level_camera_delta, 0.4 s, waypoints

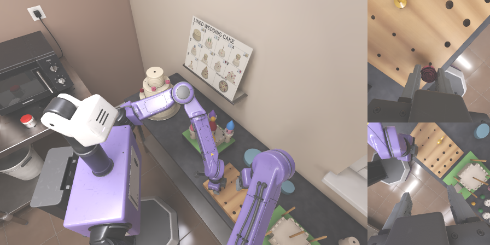R 207 654 239, 1 99 14, 100 -1 -1, 67. L 151 989 350, 18 98 -7, -38 0 -92, 29. Base. Camera 1073, -1 79 61, 100 2 0

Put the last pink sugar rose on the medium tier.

R499500501500500500500 L428424636500536500497 B500500500
